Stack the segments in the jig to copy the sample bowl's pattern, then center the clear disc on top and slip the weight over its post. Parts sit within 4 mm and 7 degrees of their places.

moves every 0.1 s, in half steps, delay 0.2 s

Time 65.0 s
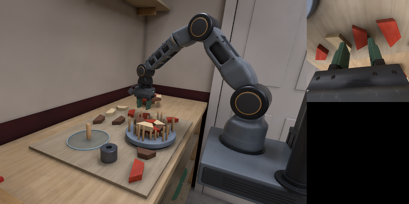C516 R494581472500600499413500549043e547482429

hold
hold
R500516498
R499532498
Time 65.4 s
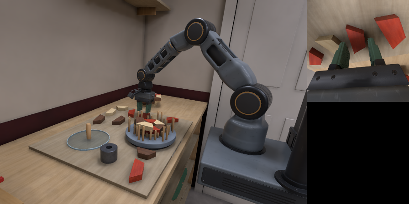C516 R494584474500600500413500550043e546483429

R499534498
R500526500500500500460
R502516500500500500460
R500508500500500500460
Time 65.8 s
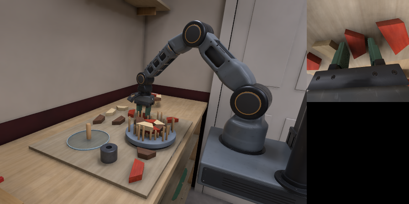C516 R494590473500600500413500550043e544486431

hold
hold
R500500500500500500465
hold
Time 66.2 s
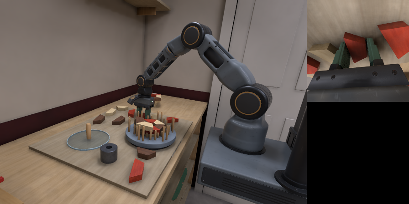C516 R494592473500600500413500550034e544486431

hold
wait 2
R501472494500488500500
R502446486500474500500
R501438471500450500500
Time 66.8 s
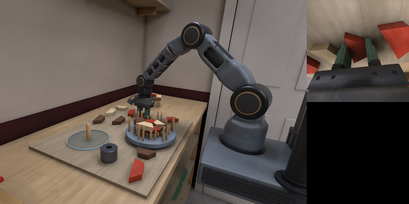C516 R494590473500600500411500547033e545485430

R502444459500430500500
R503452455500422500500
R506458454500420500500
R505466456498420500500
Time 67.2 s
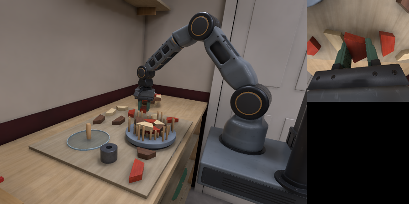C516 R494577465500600501400500501033e550477423

R503470455499420498500
R503472455500418500500
R504474453500418500500
R504478453500420500500
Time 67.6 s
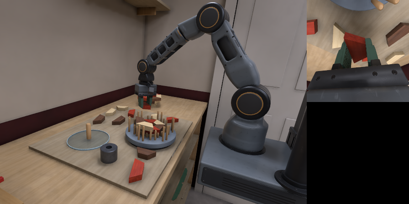C516 R495570455500600500418500443033e554471416

R503480455500420500500
R503482455500420500500
R503484455500420500500
R503488455500420500500
